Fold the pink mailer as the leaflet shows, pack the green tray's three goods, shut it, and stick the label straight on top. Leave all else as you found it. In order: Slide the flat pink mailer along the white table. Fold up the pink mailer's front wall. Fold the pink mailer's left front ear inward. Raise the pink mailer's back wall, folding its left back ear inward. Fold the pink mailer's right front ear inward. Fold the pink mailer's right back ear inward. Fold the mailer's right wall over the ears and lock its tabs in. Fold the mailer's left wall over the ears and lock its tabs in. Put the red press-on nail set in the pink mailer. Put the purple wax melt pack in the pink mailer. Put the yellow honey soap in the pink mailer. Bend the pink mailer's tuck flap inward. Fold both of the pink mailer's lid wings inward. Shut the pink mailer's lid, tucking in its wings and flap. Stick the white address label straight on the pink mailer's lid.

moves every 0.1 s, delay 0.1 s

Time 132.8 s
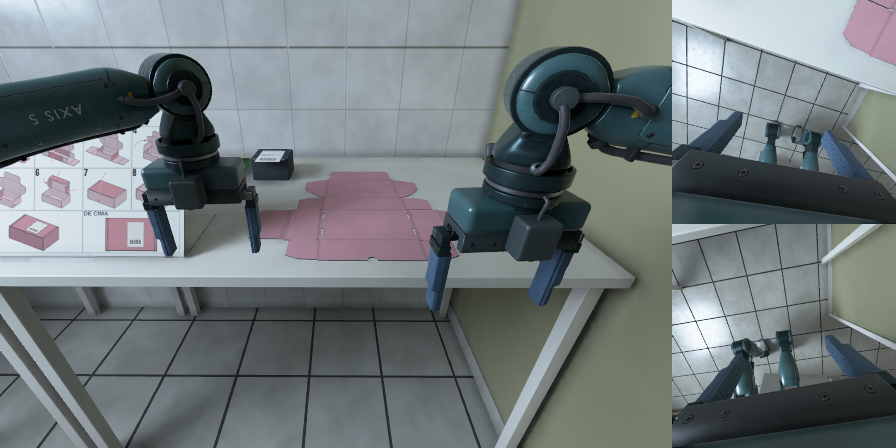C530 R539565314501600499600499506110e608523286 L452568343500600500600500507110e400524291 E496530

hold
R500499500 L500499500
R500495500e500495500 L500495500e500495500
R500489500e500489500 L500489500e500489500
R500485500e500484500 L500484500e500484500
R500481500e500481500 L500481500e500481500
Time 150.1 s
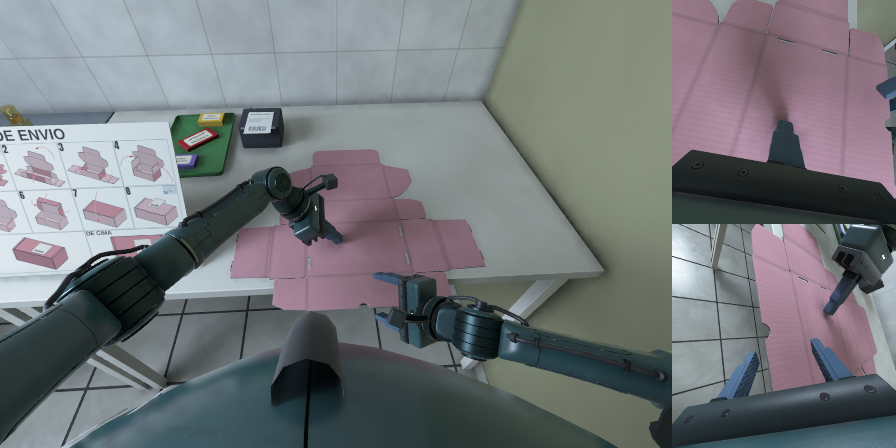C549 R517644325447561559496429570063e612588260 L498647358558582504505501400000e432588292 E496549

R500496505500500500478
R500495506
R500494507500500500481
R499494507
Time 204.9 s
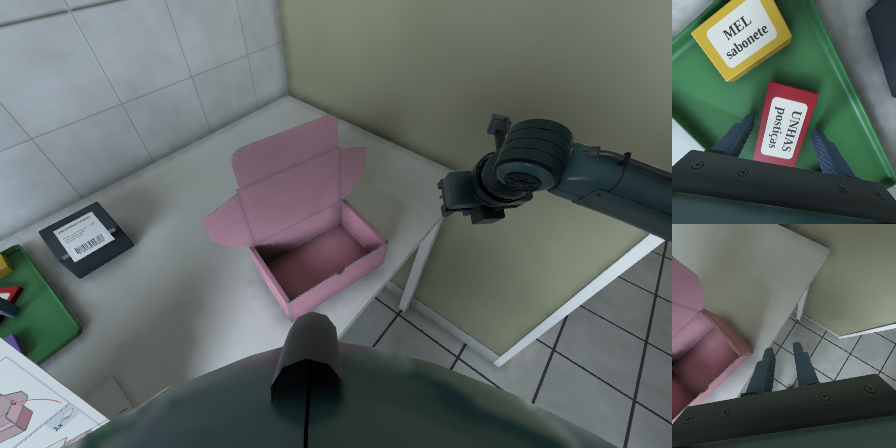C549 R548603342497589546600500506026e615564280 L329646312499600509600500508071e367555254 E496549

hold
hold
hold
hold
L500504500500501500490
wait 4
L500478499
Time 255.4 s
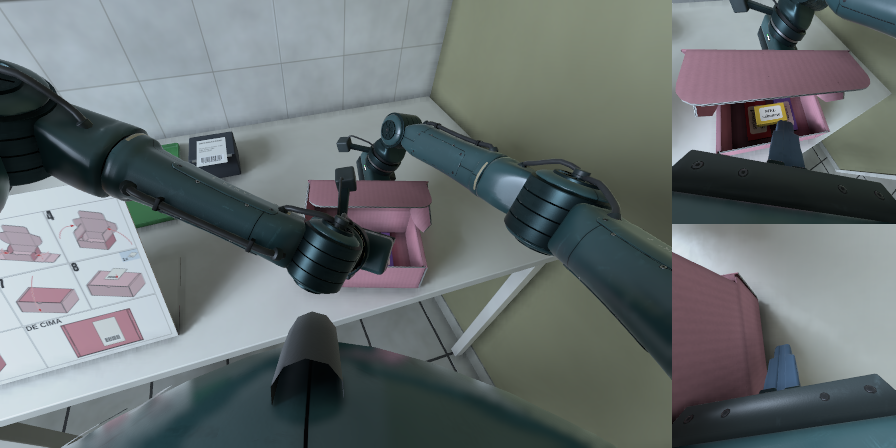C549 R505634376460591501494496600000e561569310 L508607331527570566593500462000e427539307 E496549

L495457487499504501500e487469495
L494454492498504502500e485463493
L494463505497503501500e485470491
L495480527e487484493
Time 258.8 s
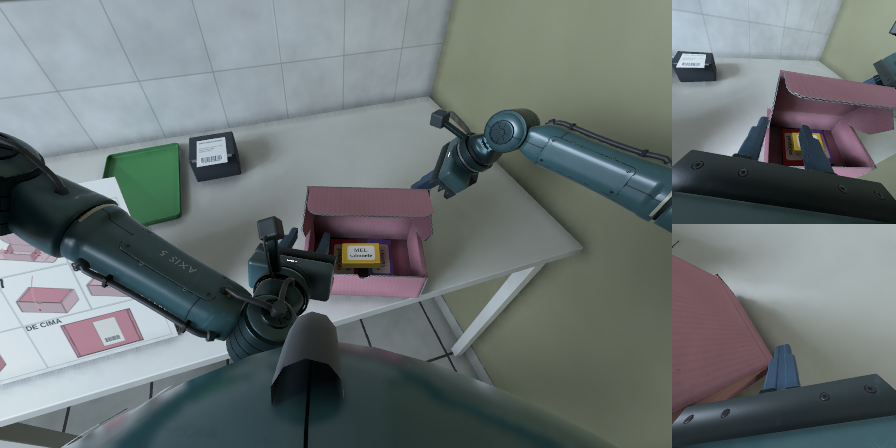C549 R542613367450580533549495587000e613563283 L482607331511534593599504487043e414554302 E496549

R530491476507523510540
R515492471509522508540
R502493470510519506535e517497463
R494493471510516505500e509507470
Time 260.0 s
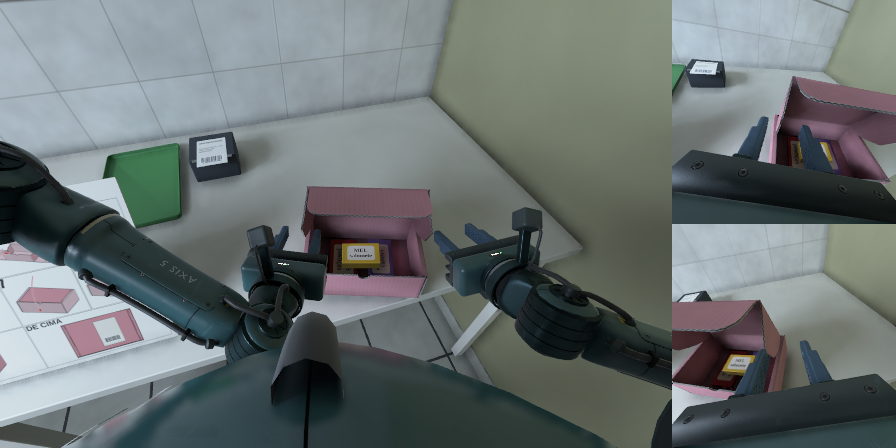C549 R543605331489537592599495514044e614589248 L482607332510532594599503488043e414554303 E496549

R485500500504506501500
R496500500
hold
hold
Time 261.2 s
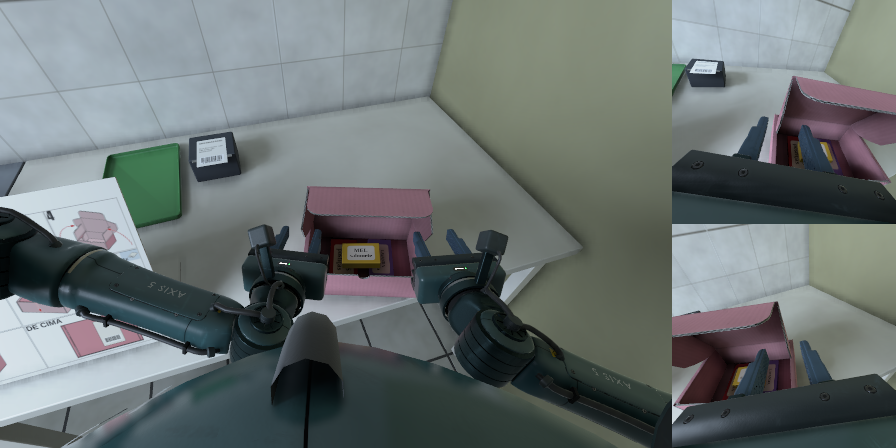C549 R537605330496532595600496505044e608596248 L482607332510533594599504488043e405572292 E496549

Le492529478
Le494526479
L500500500
hold
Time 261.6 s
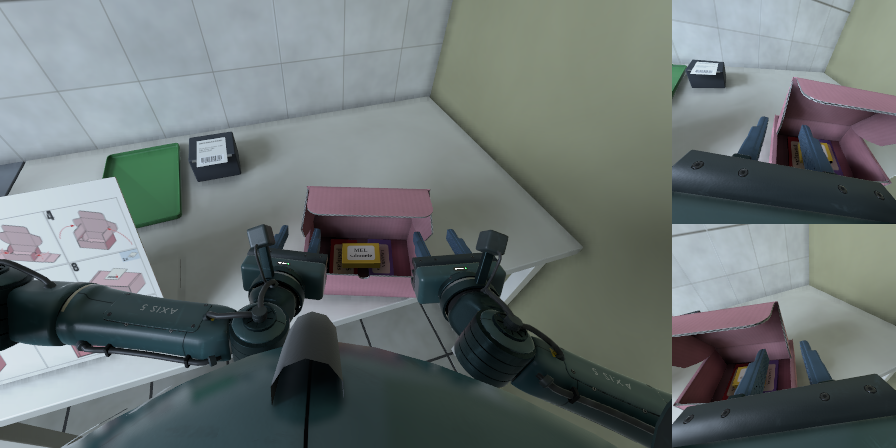C549 R537605330496532595600496505044e608596248 L482607332510532594599504488043e402581285 E496549

hold
R500504513500499500500 L500504513
R501507526500498499500 L501507526500502501500
R502509531499497499500 L502509531499503501500
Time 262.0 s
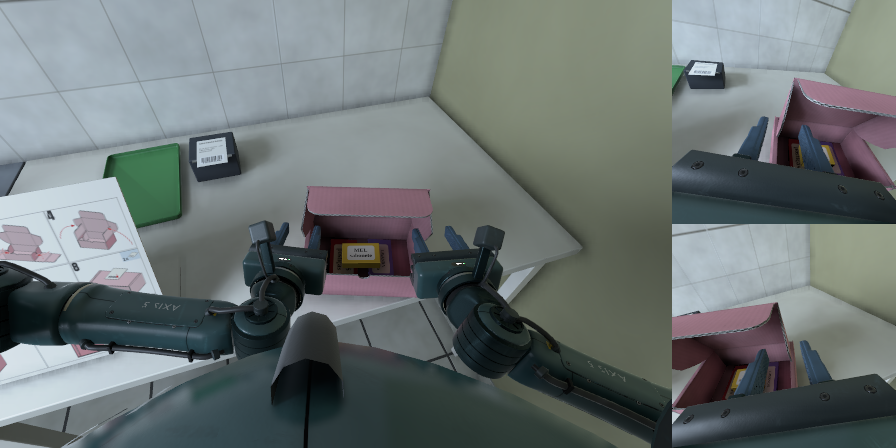C549 R537606336495532595600495506044e607596250 L482608338511532594599504487043e402580285 E496549

R501508527499497499500 L502508528499503501500
R501504516 L501504516
R500501505500499500500
hold
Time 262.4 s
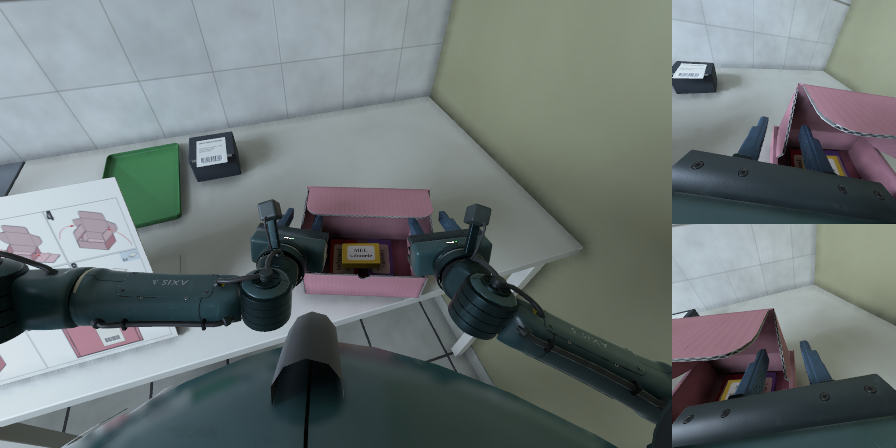C549 R537608344493533594599495509044e607596254 L482610345513533593599505484043e402579286 E496549

R500501499500500500460 L500500500500500500460
R500501500500500500460 L500500500500500500460
R500500500500500500460 L500500500500500500460
R500500500500500500467 L500500500500500500467
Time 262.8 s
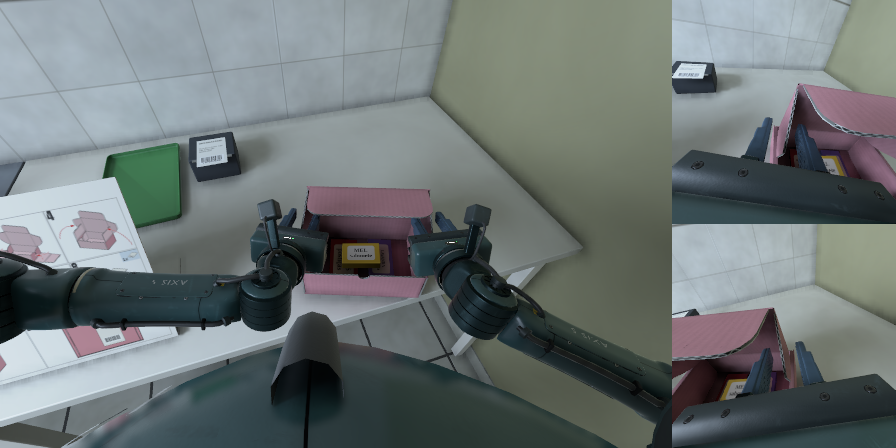C549 R537608344493533594599495509024e607596254 L482610345513533593599505484024e402579286 E496549

hold
R500500500
hold
hold
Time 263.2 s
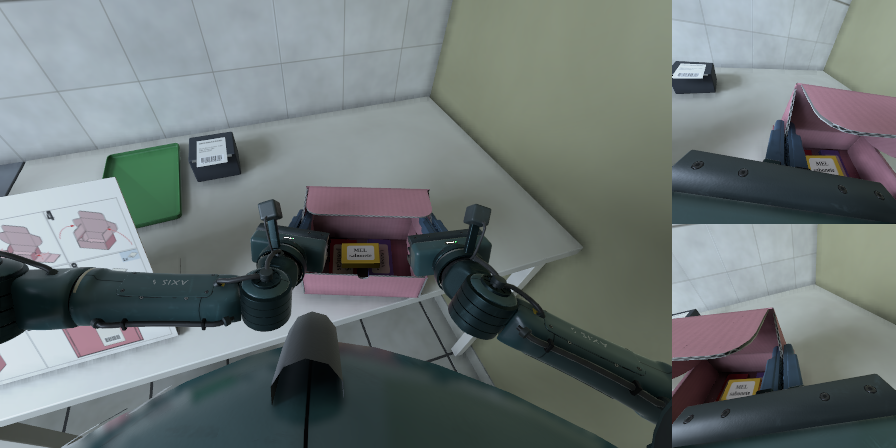C549 R537608344492533594599496510002e607596254 L483610345513533593599505484002e402579286 E496549

hold
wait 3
R500499504498506501500e490507508 L502499504498493497500
R498499508497512504500e477516512 L504499507496487494500
R497500509499514505500e471520510 L505500508498486494500
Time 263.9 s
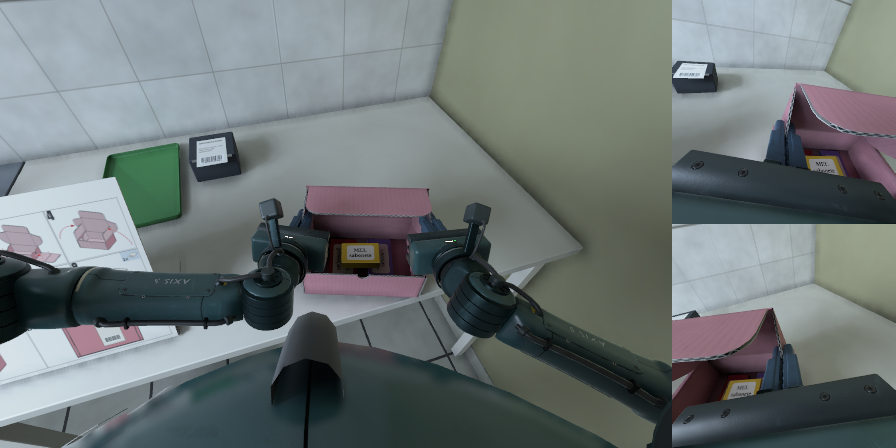C549 R536608345497535594600498504002e602599257 L483610346507535593600503491002e407581288 E496549

R497502508502513504500e473518505 L504502506502487494500
R497504506507509502500 L503505504507490495500
R499508504511505501500 L502508502511494496500
R500510502514501499500 L501510501514498498500e507509496
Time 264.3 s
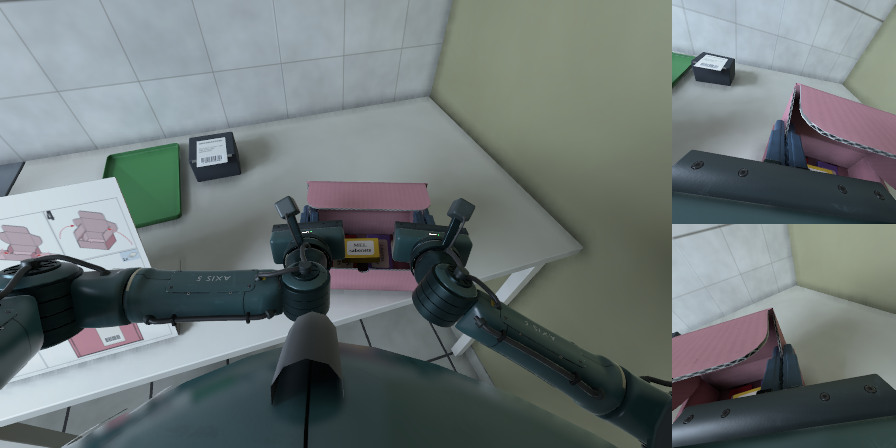C549 R535609348510528596599506488002e594605255 L485611349493528596600496508002e416587288 E496549

R501511501515498498500 L500512500514501500500
R501511501514497497500 L499512499514502501500
R501510500513497497500 L499512498513503502500
R501509498509498497500 L499510498509502502500
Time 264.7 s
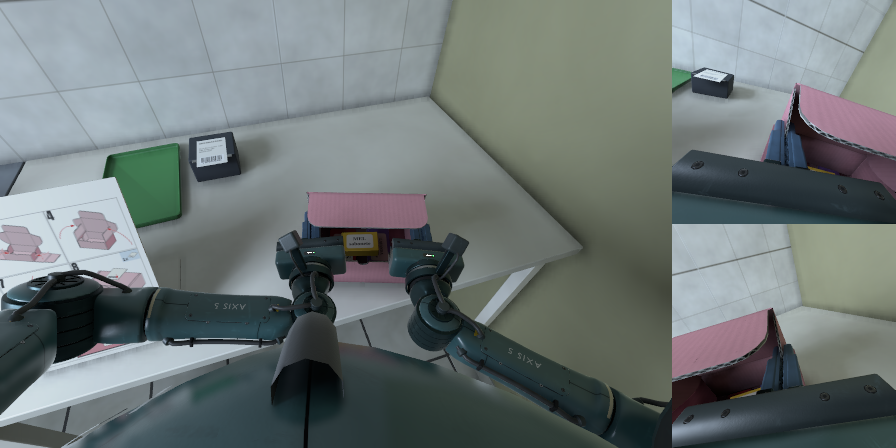C549 R535614348507505600600506493002e595606251 L484616349494505600600495506002e417590286 E496549

R500506498506498497500 L500508498506502501500
R500503499
R500501500500500499500
hold
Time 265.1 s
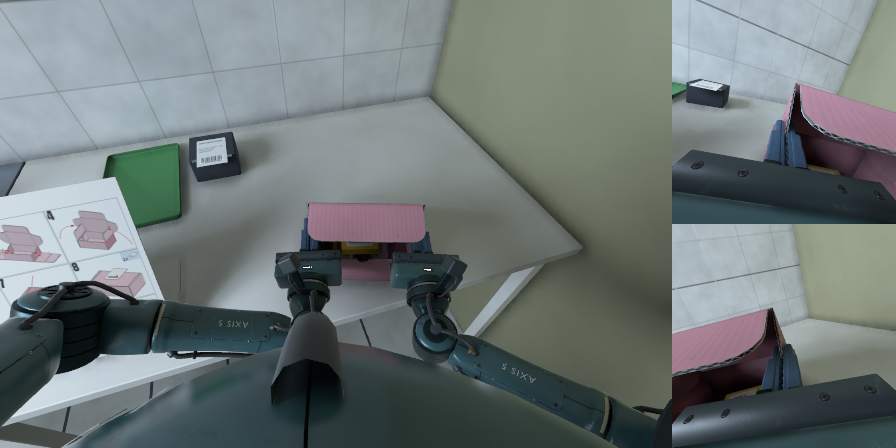C549 R536616348504496600600504496002e595605250 L484618348497496600600496503002e418592285 E496549

hold
hold
L501503500499500500522
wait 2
L501502500499501500500
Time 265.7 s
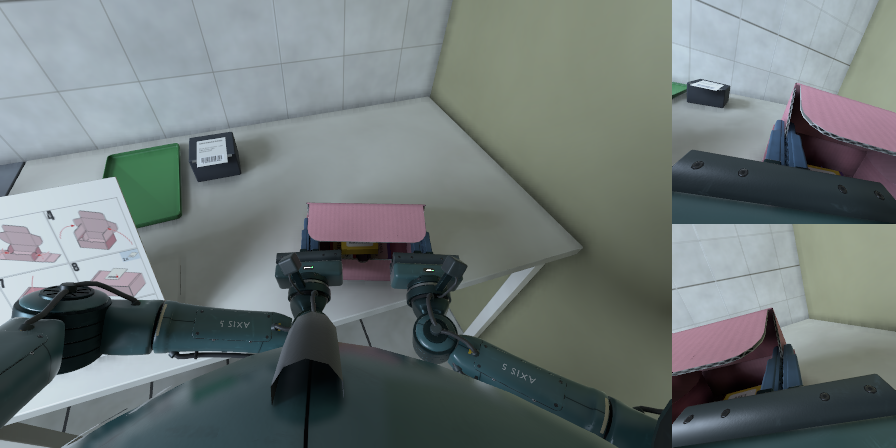C549 R536616348504495600600504496002e595605250 L484618348496496600600496504002e418592285 E496549

hold
hold
hold
L500500500
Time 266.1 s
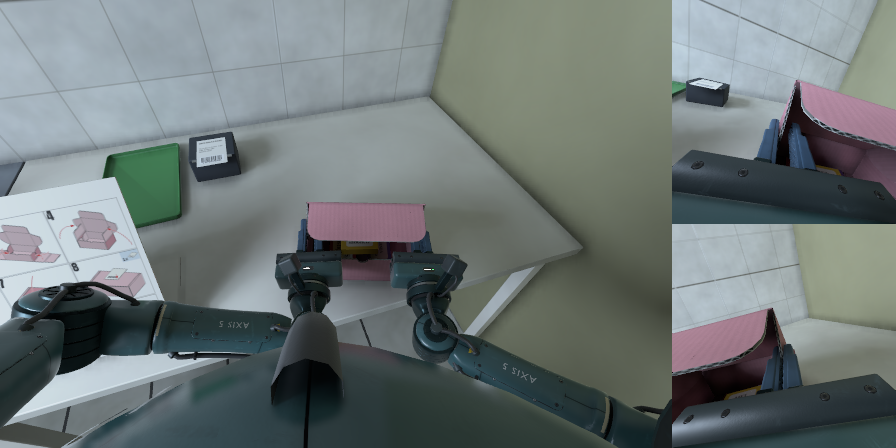C549 R536616348504496600600504496002e595605250 L484618348497496600600496503024e418592285 E496549

hold
hold
L498499490495503501500
L495498473488509504500e472488498
L487496470484514505500e455476496
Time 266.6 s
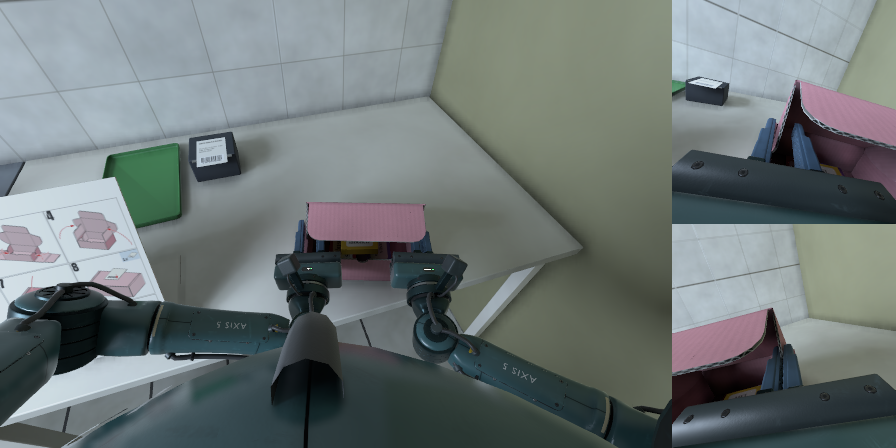C549 R536616348504496600600504496002e595605250 L484618344501502600600498499024e412589284 E496549

L476495483485519504500e442463491
L472492493485522505476e439451488
L476487495484524507500e444442486
R500501500 L486481495483524509500e458438489
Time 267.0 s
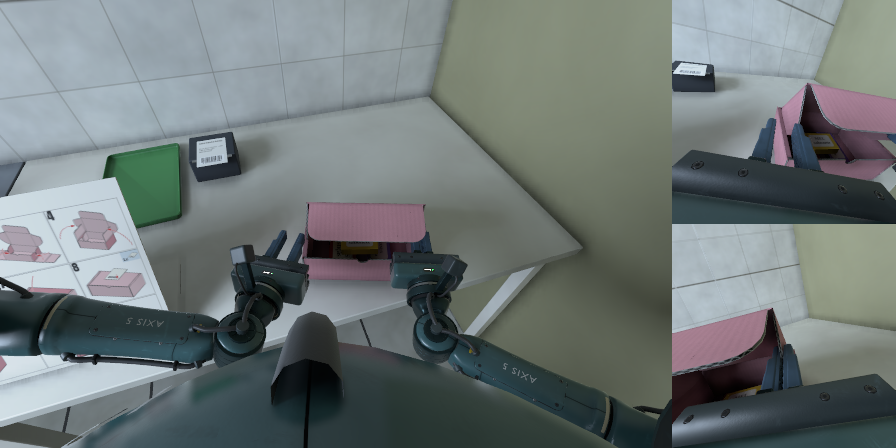C549 R536616348504496600600504496002e595605250 L474615337528527592595502470014e387569279 E496549

L495477495482522511500e474437496
L501475494482520512500e488436503
Re498501500 L505476495484518511500e499435508
L506479496485516510500e510434511
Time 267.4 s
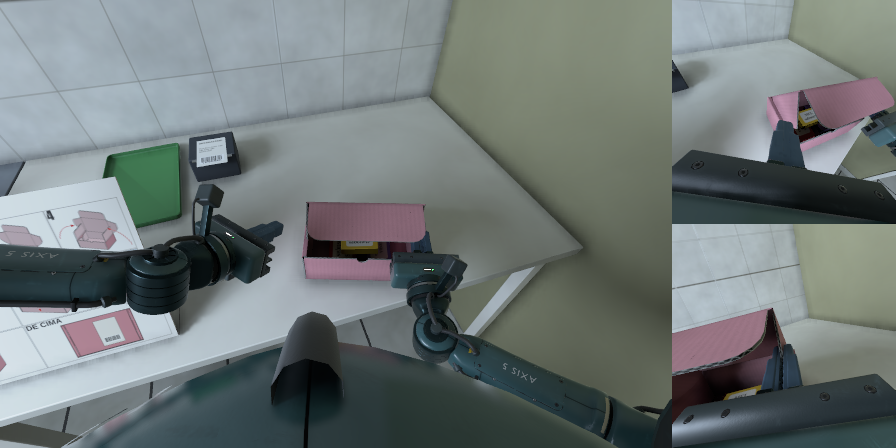C549 R536616348504496600600504496002e595605250 L472605334548555569581504441000e380541280 E496549

L513481497487511508500e521439516
L529485498490501506500e537457528
L541493500493492505500e547480537
L547499501496487502500e551501538
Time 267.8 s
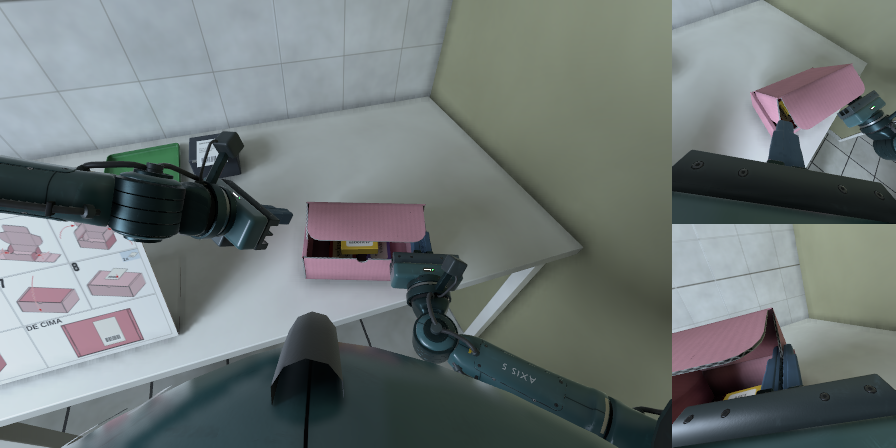C549 R536616348504496600600504496002e595606250 L482597333547570553575500433000e394523291 E496549

L547504501499484500500e554513536
L545507501501483499500e556518531
L535513502502487498500e546521522
L518524505503494498500e526526512
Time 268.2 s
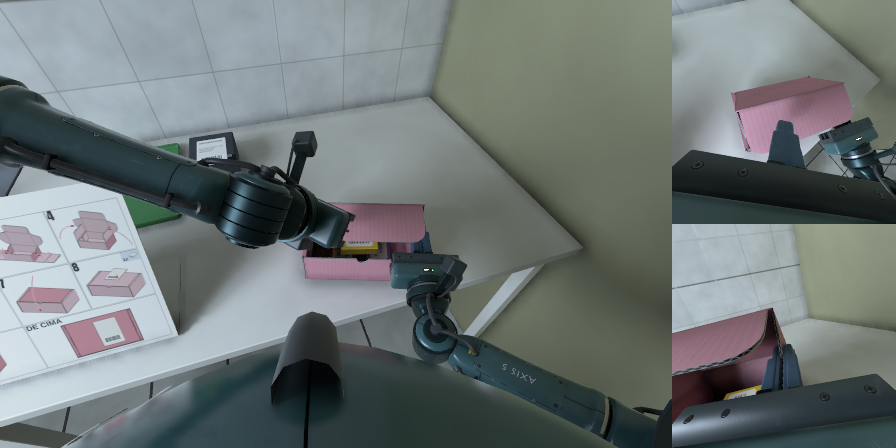C549 R535616348504496600600504496002e595605250 L501599334533571562588500452000e417530304 E496549

L505525506504498498500
L500514503
hold
hold
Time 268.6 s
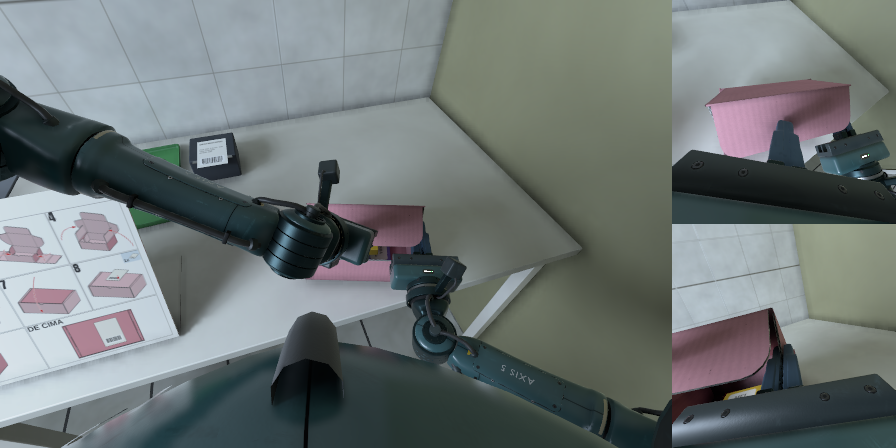C549 R536617348504496600600504496002e595606250 L504608335532568566590500456000e420538305 E496549

hold
hold
R500501500499501500520
hold
hold
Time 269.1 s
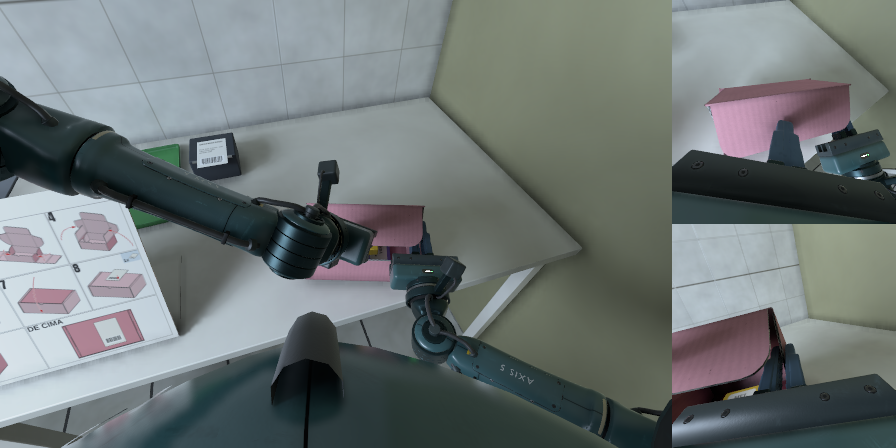C549 R536617348505496600600504495015e595606250 L504608335533568566590500456000e419538305 E496549

hold
hold
hold
R499499490
R498500468e509500484
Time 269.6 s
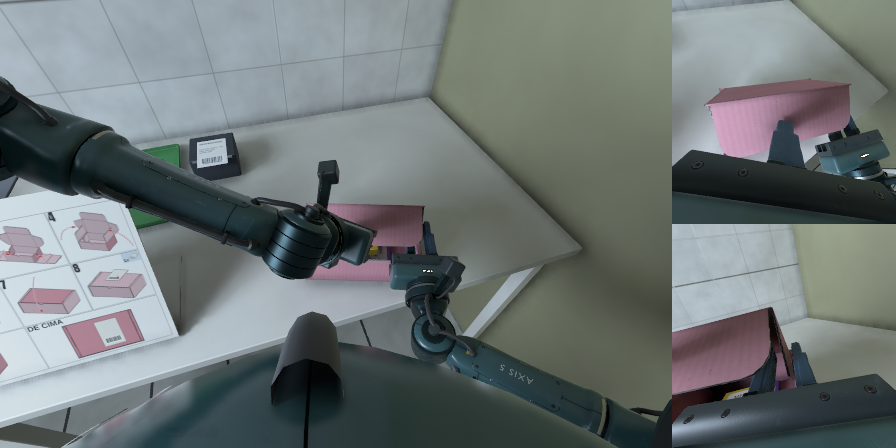C549 R535617346505497600600504495022e595606249 L504608335533568566590500456000e419538305 E496549

R504500461497496499500
R519497477490487497500
R527496498483481495478
R524496512480479493500
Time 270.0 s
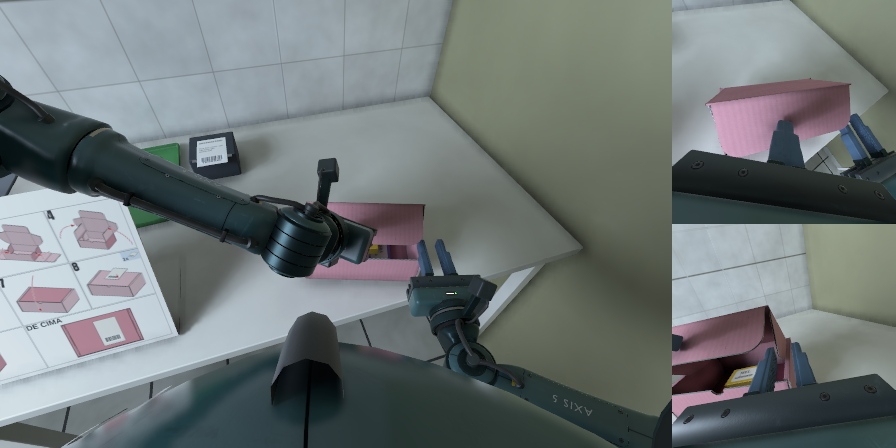C549 R542616335488511599599500512019e612592244 L504607335532568566590500456000e419537305 E496549

R517495518480479492500
R512496519482482492500
R510498518483485492500
R508499516485487493500
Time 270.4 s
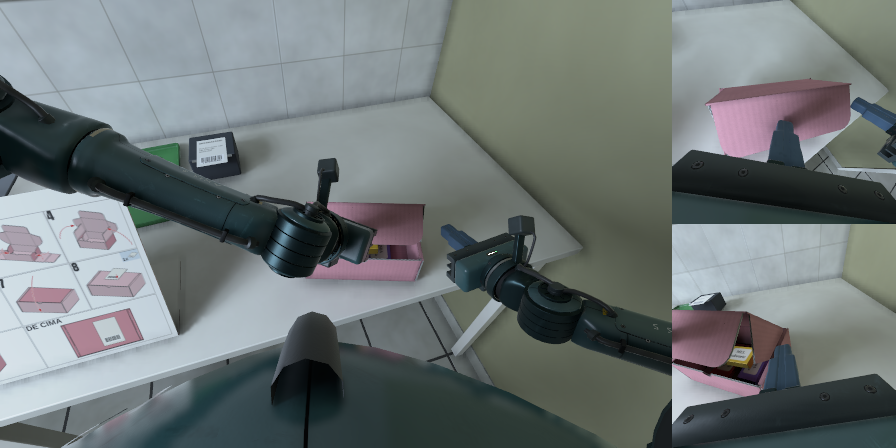C549 R548614343465540585592495540000e625569253 L504607335532568566590500456000e419537305 E496549

R506499514488489495500
R505499513489490495500
R505499512490490495500
R503499512490490495500
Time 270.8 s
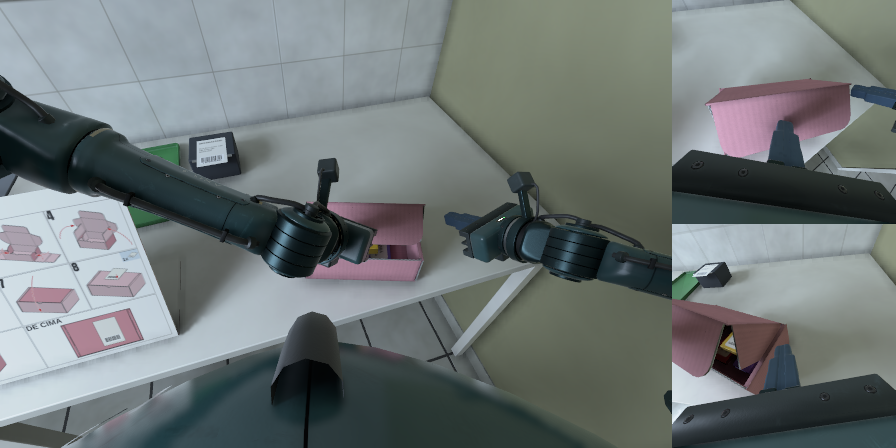C549 R550613349456555571583496555000e626558260 L504607335532568566590500456000e419537305 E496549

R500500514490490495500e495482524
R497500517490489494500
R496499519490488493500
R491500522490486492500
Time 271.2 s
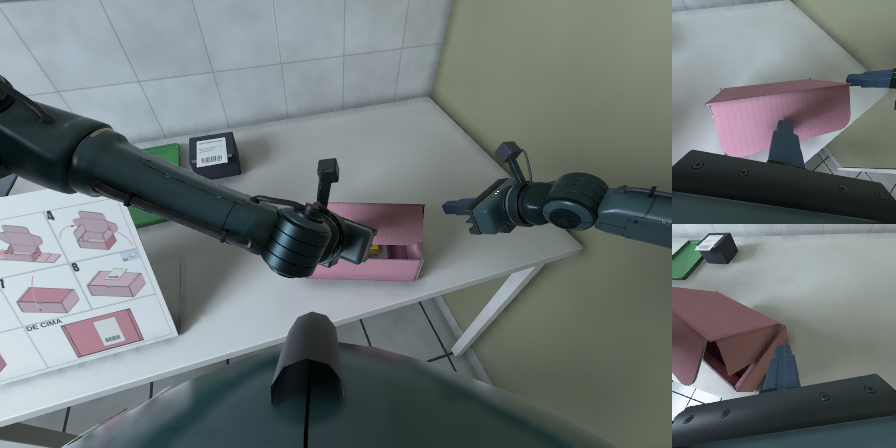C549 R550612357451569554573498569000e623553272 L504607335532568566590500456000e419537305 E496549

R484501529490483491500
R477502533491481490500
R472503534492480490500
R468505530493480490500
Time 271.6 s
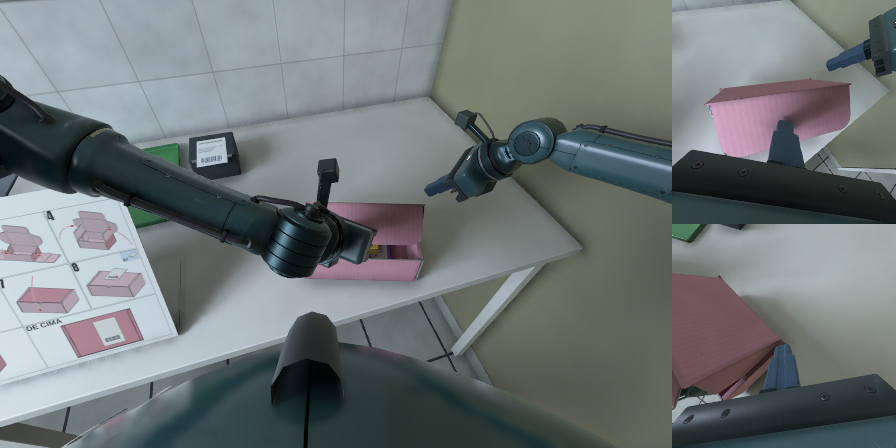C549 R540613371451582530550499586000e608554292 L504607335532568566590500456000e419537305 E496549

R462509523496479490500
R456513516498479491500
R451517509500480492500
R451520504502482494500
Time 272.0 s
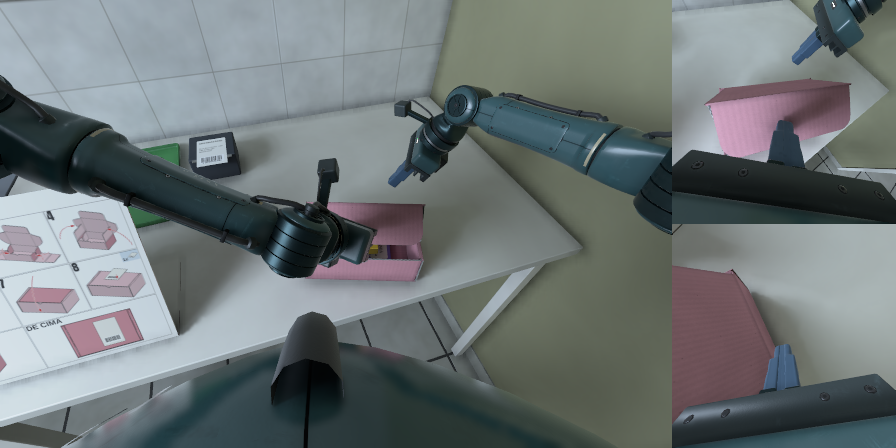C549 R520618378456589511520498598000e583558308 L504607335533568566590500456000e419537305 E496549

R457525500502484495500
R467529498501489496500
R479533496501495498500
R491529495
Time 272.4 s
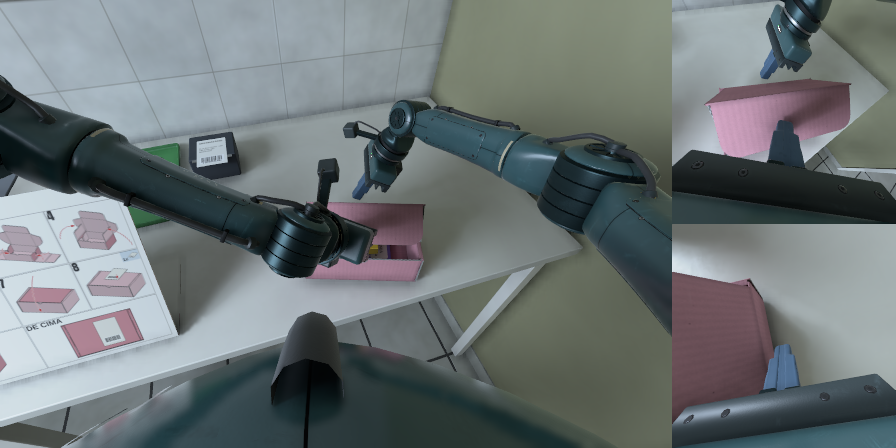C549 R505631377459591505502495600000e566564311 L504607335533568566590500456000e420537305 E496549

R498514498
R500504500
Re501498501
hold
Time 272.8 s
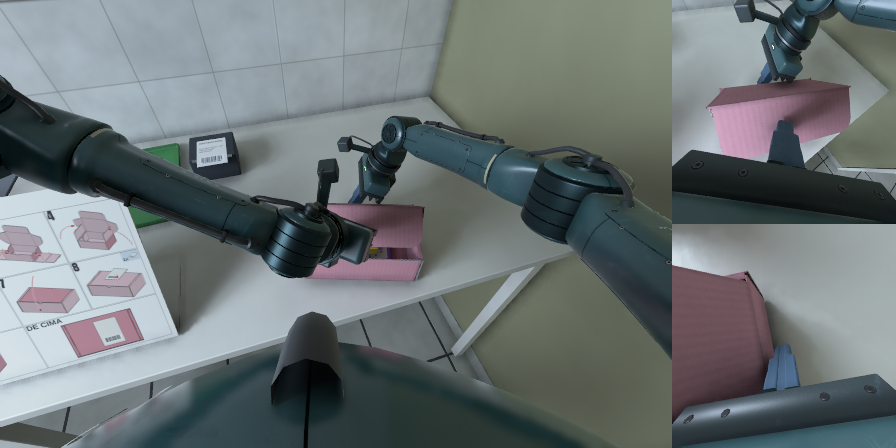C549 R505634377460591505502495600000e564565311 L504607335533568566590500456000e419537305 E496549

hold
R501500498501501500500 L500512503503501498500
R501499497502502500500 L499522506505501497500
R501499498502502501500 L499522506505501497500e499522499
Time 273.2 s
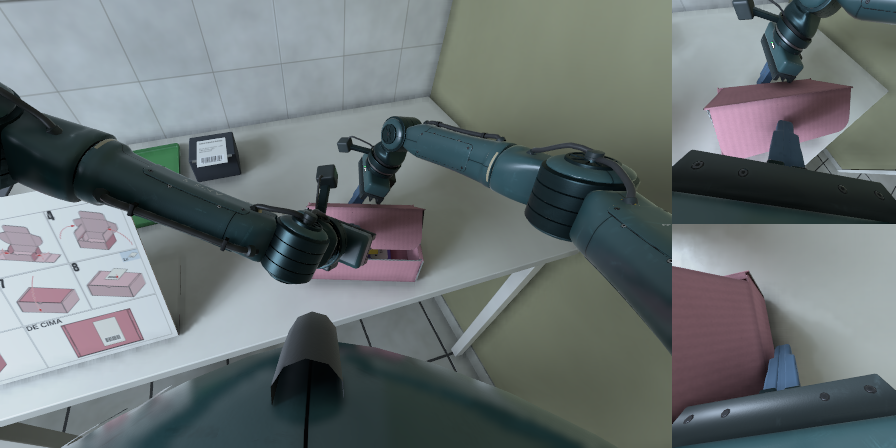C549 R505634376460591506503494600000e566564311 L504612336535565568589500455000e419543305 E496549

R501500500502501501500 L499517506505500498500e500517499
R500501501502500500500 L500516507504500498500e502516499
R500502501503500500500 L500516508503499499500
R500503501505500500500 L500517504
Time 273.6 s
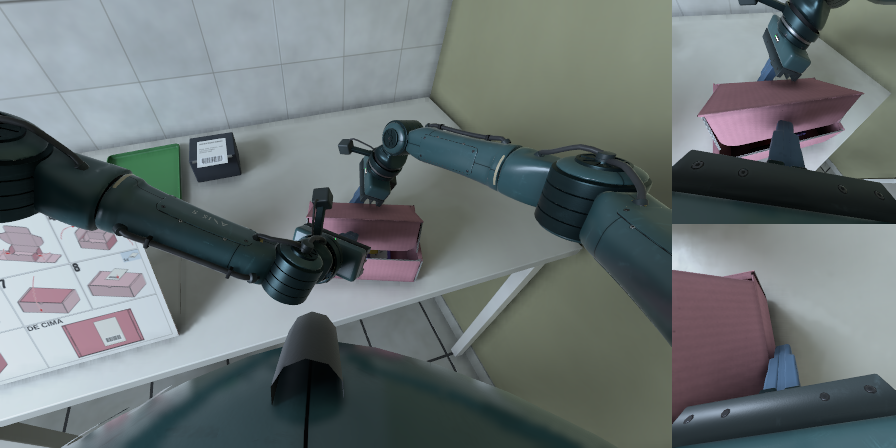C549 R505634376460591510504491599000e569565310 L504619338537559572589500454000e419550305 E496549

R500504501506500500500 L500517500500500500500
R500504502507500500500 L500514498
R500505502507499499500 L499511497
R500505502508499499500 L499506496500499500500
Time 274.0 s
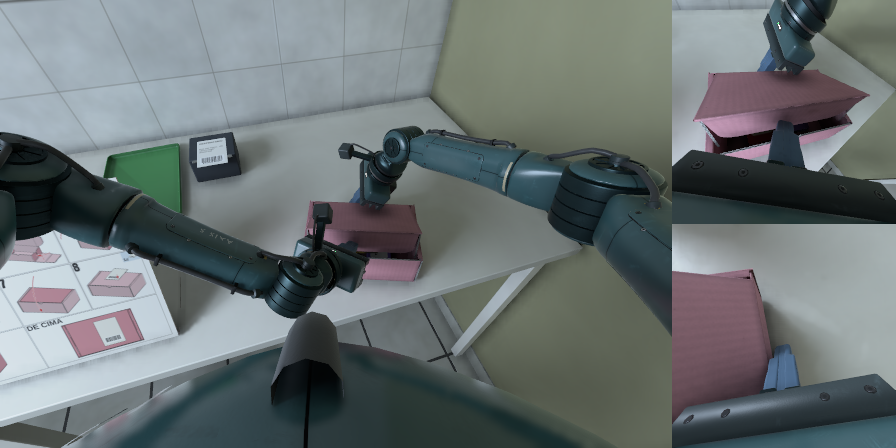C549 R505635377460590519504481598000e572565309 L504625337537559572589500454000e419555304 E496549

R500504502508500500500 L499503495
R501504503507500500500 L499500496
R501505503507500500500 L500500498
R500506502 L500500500
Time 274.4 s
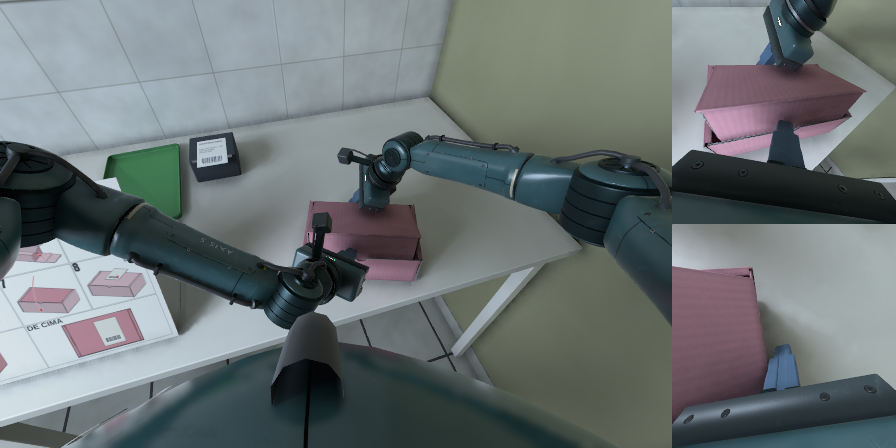C549 R505635379461588528504471596000e575565309 L504625334537559572589500455000e419556304 E496549

hold
R500506501502500501500
hold
hold
L499482489e497487502
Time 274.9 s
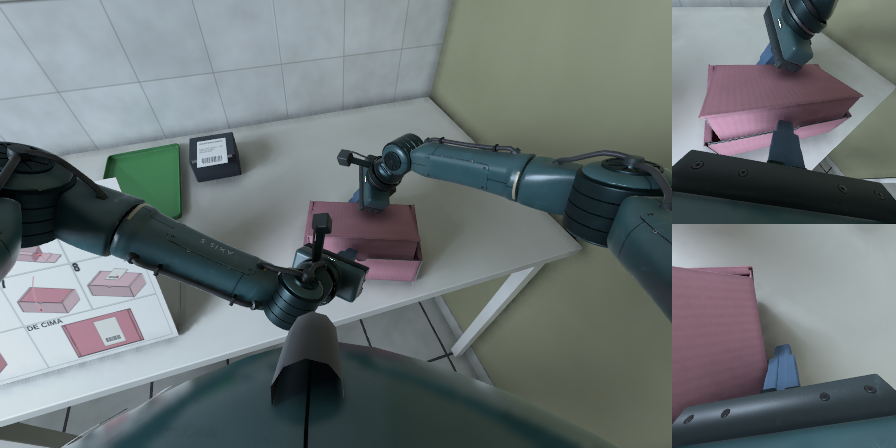C549 R505635379461587529504470595000e575565309 L504625334537559572589500455000e419556304 E496549

L499465481499500500500e496476503
L500465499496500503500e497466504
L501475523492500505500e502462504
Re502499500 L503490538488501507500
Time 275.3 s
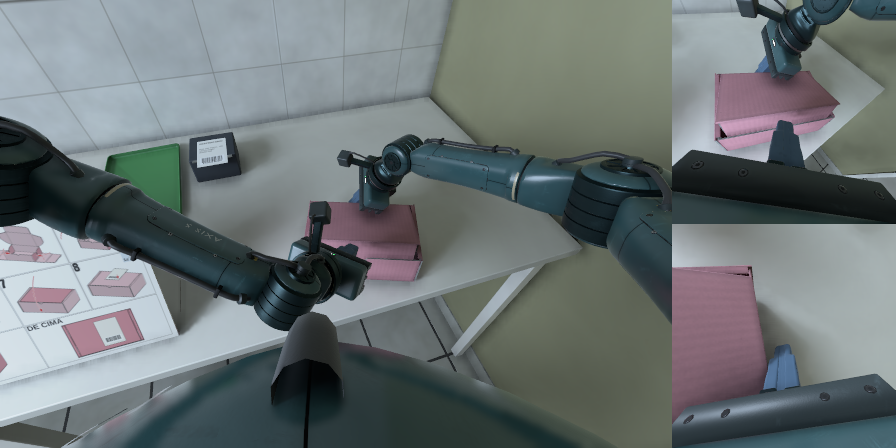C549 R505635379461587529504470595000e575565309 L503612333535563570589500455000e419542305 E496549

R501500501 L503504542486501507500
R504480504 L502516526490500504500
R510458505500501502500 L501525506495500502500
R521454496496503505500 L500527495498500501500
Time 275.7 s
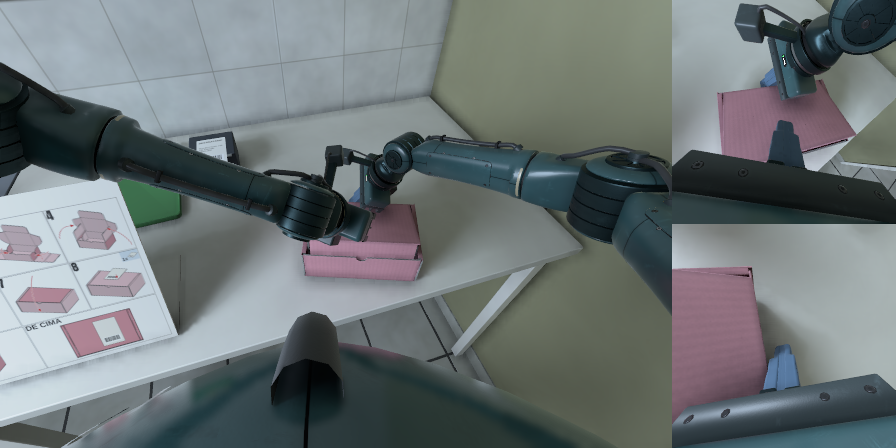C549 R506629379460587530504469595000e579560309 L504616346530576558589500454000e423539306 E496549

R533464485491505507500 L499525493
R540472479488506509500 L499525494e503517500
R542476476487506510500 L500522496e504514500
R543478475487506511500 L500513498
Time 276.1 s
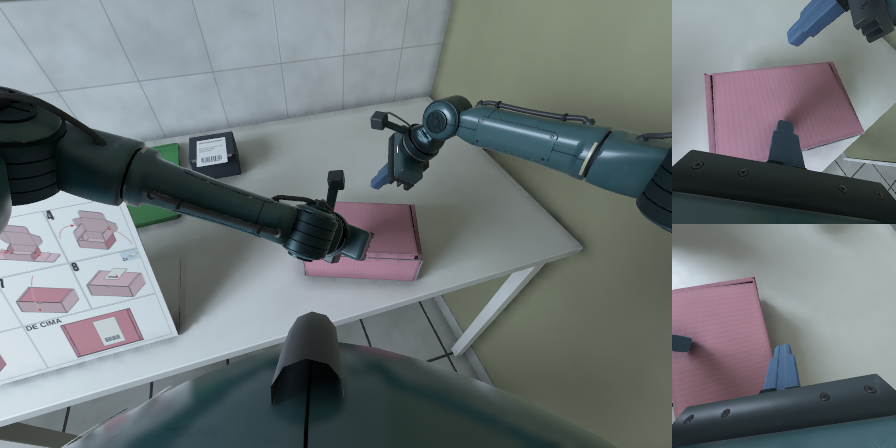C549 R521613373452585521514484598000e597555301 L504627344530576557589500454000e425546306 E496549

R541480476487506510500
R525489485491504506500
R508497495
hold
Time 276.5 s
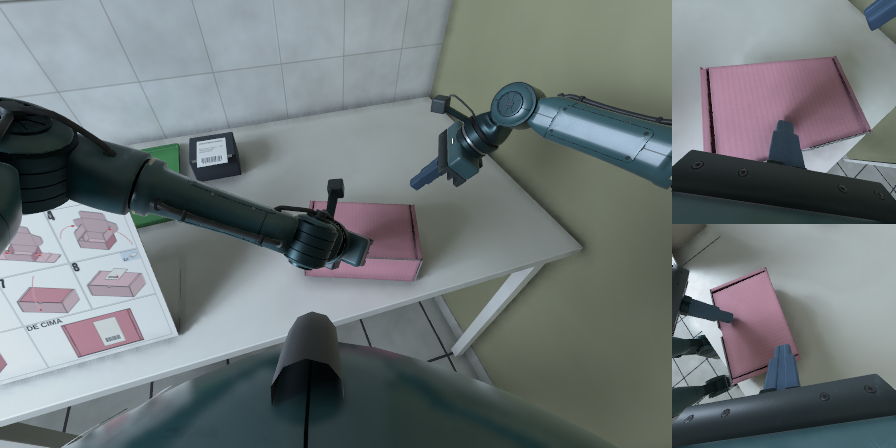C549 R535607365444582513522500598000e606554294 L504628344530576558589500454000e424547307 E496549

hold
hold
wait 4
R491514497501490503500e493506505 L490483503500501504500
R484526495501483506500 L479464508502502508500
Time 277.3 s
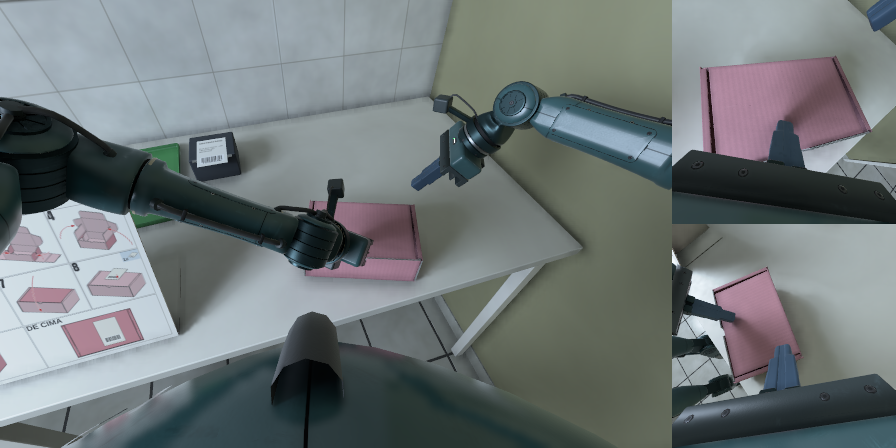C549 R535607365443582511520500598000e605555295 L504627343529576558589501454000e424544306 E496549

R488519496500488504500 L467464520505503514500
L456477527508504520500e493461495
L451483531509505523500e493475495
L451486532509505524500e488490495
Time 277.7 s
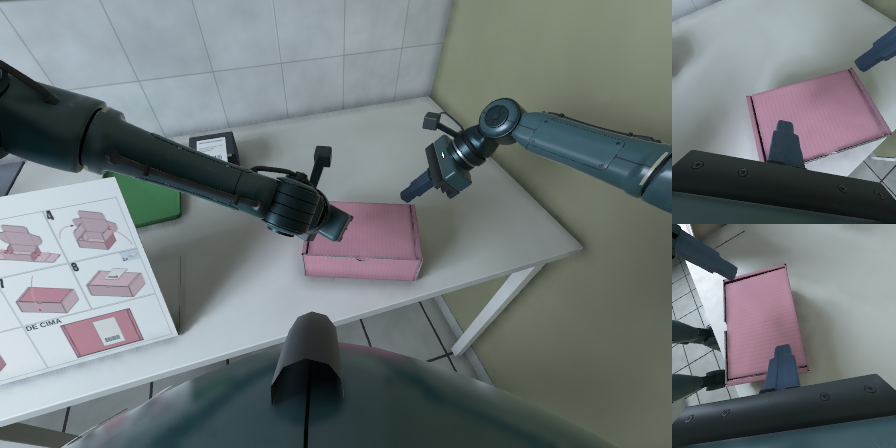C549 R530613363438579503505500600000e602558297 L488614353514576564583526450000e419529304 E496549

R500501500500500500500 L450491532510504523500e483503495
L449495532510504523500e481510495
R500500500 L450498532509504523500e481516495
L450499532510505523500e480520494
